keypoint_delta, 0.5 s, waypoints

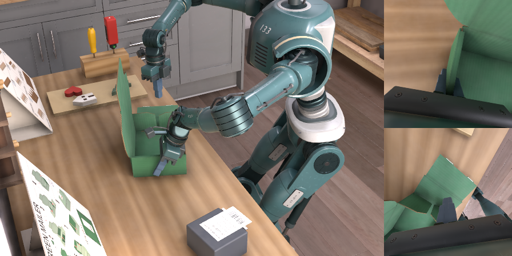R -143 983 1684, 3 100 -7, 57 4 82, 0. L -135 1055 1343, -45 89 -3, -8 -1 100, 9. Base. Camera 1877, -1 56 83, 100 2 0

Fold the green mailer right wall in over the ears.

R475544574531500512506498520 L499520497500499496500499505 B500500500
